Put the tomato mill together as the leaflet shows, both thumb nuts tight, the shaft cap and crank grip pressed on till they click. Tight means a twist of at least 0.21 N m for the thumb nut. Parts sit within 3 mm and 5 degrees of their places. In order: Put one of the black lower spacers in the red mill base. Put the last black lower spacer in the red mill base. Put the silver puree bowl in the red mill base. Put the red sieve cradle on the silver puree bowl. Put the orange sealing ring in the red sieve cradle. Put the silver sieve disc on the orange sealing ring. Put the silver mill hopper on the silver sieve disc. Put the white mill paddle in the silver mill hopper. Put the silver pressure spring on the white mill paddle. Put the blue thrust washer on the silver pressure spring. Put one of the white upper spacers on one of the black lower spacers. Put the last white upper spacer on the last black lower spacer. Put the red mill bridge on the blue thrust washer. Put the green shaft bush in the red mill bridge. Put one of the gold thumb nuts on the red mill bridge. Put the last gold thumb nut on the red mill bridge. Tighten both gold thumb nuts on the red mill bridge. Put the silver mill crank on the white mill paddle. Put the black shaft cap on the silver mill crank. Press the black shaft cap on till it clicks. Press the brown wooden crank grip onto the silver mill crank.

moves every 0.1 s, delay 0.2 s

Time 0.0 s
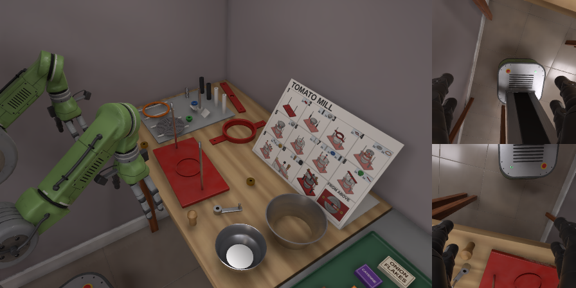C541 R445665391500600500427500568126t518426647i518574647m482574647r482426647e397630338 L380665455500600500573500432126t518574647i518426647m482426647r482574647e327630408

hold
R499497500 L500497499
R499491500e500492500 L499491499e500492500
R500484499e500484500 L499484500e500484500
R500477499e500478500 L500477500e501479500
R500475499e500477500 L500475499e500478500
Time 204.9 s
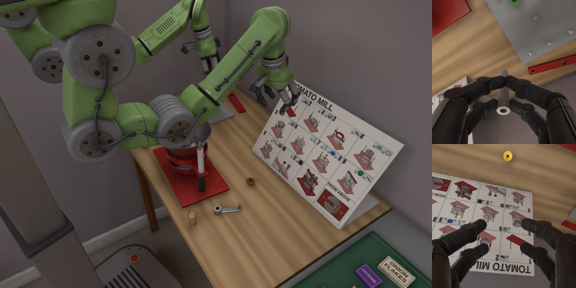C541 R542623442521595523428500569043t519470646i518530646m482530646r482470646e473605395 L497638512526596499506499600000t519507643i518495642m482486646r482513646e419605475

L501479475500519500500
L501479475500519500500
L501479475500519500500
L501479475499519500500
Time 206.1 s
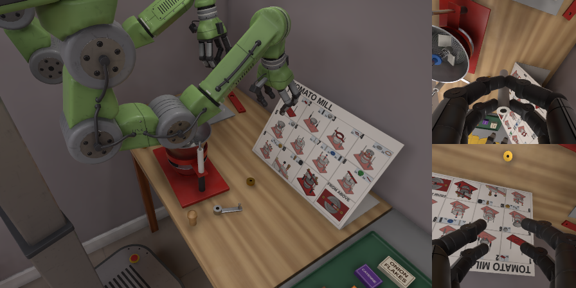C541 R542623442521595523428500569043t519470646i518530646m482530646r482470646e473605395 L500617486520596482569500573000t519507643i518495642m482486646r482513646e423588469

hold
hold
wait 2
B499501500
B491506500
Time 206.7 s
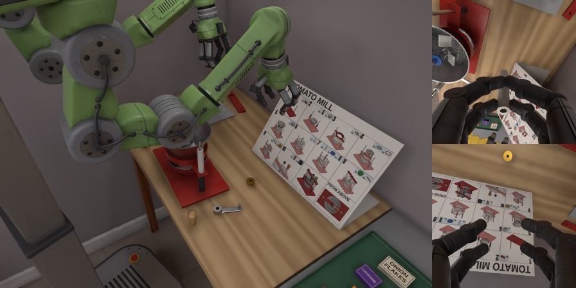C541 R542623442521595523428500569043t519470646i518530646m482530646r482470646e473605395 L500617486519596482569500573000t519507643i518495642m482486646r482513646e423588469

B479513500
B466521500
B457527501
B451530501
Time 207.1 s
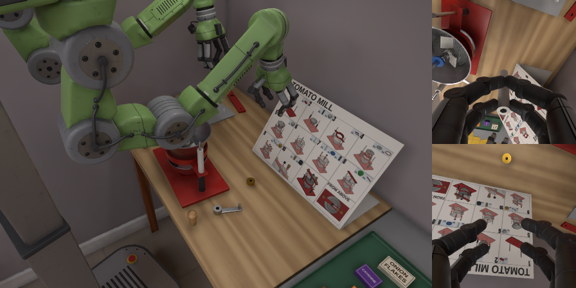C541 R540625441520595522428499569043t519470646i518530646m482530646r482470646e468605393 L497618485519596481569501573000t519507643i518495642m482486646r482513646e418588467

B450530500
B454528500
B462523500
B474516500
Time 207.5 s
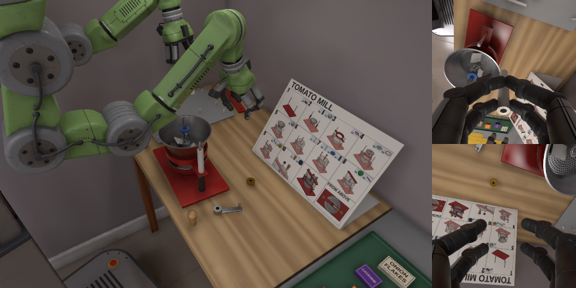C541 R514622435522595523427500569043t519470646i518530646m482530646r482470646e445605387 L471616478520596482569499573000t519507643i518495642m482486646r482513646e395588461

B487508500
hold
hold
hold
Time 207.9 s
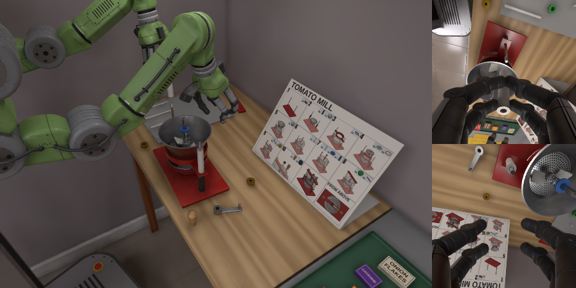C541 R500623431522595523427500569043t519470646i518530646m482530646r482470646e432605384 L457616475520596482569499573000t519507643i518495642m482486646r482513646e383588458

hold
hold
hold
hold
